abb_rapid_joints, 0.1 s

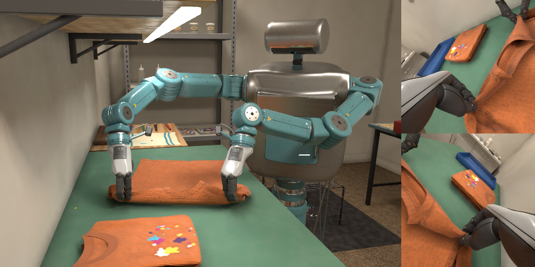R joints 115 44 -126 49 -46 49 143, 676 -411 38, -11 -5 -99, 88 45 -12, 0, tips 17 36 125, 22 51 126, 3 48 124. L joints 81 -20 -58 54 23 -89 54, 594 -134 38, -13 1 -99, -99 7 13, 0, tips 15 -37 125, 21 -51 126, 5 -49 125. Torso joints 184. Base. Camera 1398 35 414, -92 -30 -24, -31 95 0
T_ROB_R: MoveAbsJ [114.6,43.7,-125.9,48.7,-45.9,48.8,142.7], vmax, fine, tool0;
T_ROB_R: g_MoveTo 0.0;
T_ROB_R: Set_thumb [16.6,35.7,125.3];
T_ROB_R: Set_index [21.7,50.9,125.8];
T_ROB_R: Set_middle [3.4,48.1,124.4];
T_ROB_L: MoveAbsJ [81.3,-20.0,-57.5,53.6,22.9,-89.0,53.6], vmax, fine, tool0;
T_ROB_L: g_MoveTo 0.0;
T_ROB_L: Set_thumb [15.1,-37.2,124.9];
T_ROB_L: Set_index [20.7,-51.4,125.6];
T_ROB_L: Set_middle [5.0,-48.5,124.9];
Set_torso [184.2];
Set_base [0.0,0.0,0.0];

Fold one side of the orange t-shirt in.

T_ROB_R: MoveAbsJ [111.5,38.4,-125.4,39.5,-44.8,54.0,140.6], vmax, fine, tool0;
T_ROB_R: Set_thumb [19.4,69.0,110.1];
T_ROB_R: Set_index [18.6,29.4,115.0];
T_ROB_R: Set_middle [5.3,40.9,120.4];
T_ROB_L: MoveAbsJ [83.6,-21.1,-57.9,46.8,27.5,-86.0,50.7], vmax, fine, tool0;
T_ROB_L: Set_thumb [18.5,-68.8,110.3];
T_ROB_L: Set_index [19.2,-31.0,115.5];
T_ROB_L: Set_middle [5.0,-38.7,119.3];
Set_torso [185.5];
Set_base [-0.1,-0.1,0.0];
